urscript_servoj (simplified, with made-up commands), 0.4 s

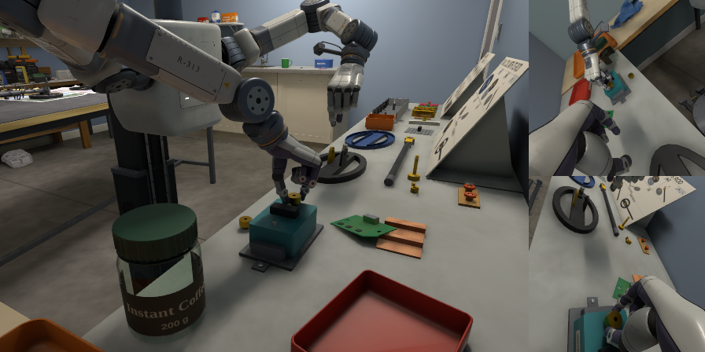R joints 122 52 -139 122 88 -25 11, 470 -158 79, 0 0 -100, 57 82 0, 11, tips 14 29 124, 16 65 125, 7 45 63, -10 43 56, -22 42 51. L joints 126 47 -127 110 -41 47 127, 463 126 179, 0 0 -100, 0 100 0, 20, tips 15 -22 124, 15 -71 126, 6 -44 74, -10 -40 66, -22 -39 60. Torso joints 731. Camera 708 -724 354, -44 82 -35, 88 47 -1
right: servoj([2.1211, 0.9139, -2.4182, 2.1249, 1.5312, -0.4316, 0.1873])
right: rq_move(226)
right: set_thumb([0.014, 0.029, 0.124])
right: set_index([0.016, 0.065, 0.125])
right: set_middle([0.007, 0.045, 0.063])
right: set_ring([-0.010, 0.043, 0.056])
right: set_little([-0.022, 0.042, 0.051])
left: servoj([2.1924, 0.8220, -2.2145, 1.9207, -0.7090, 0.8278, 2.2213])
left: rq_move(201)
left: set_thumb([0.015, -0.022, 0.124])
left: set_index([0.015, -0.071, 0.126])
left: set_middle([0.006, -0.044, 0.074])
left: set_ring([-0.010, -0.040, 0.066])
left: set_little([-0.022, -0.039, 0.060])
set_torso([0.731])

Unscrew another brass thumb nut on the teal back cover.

right: servoj([1.7790, 0.9712, -1.9847, 1.9187, 2.0685, -0.8012, -0.8075])
right: rq_move(255)
right: set_thumb([0.017, 0.044, 0.120])
right: set_index([0.017, 0.048, 0.120])
right: set_middle([0.007, 0.044, 0.063])
right: set_little([-0.021, 0.041, 0.052])
left: servoj([2.1942, 0.8232, -2.2138, 1.9206, -0.7079, 0.8301, 2.2213])
left: rq_move(202)
left: set_index([0.015, -0.072, 0.126])
left: set_middle([0.006, -0.044, 0.075])
left: set_ring([-0.010, -0.040, 0.067])
left: set_little([-0.021, -0.039, 0.060])
set_torso([0.730])
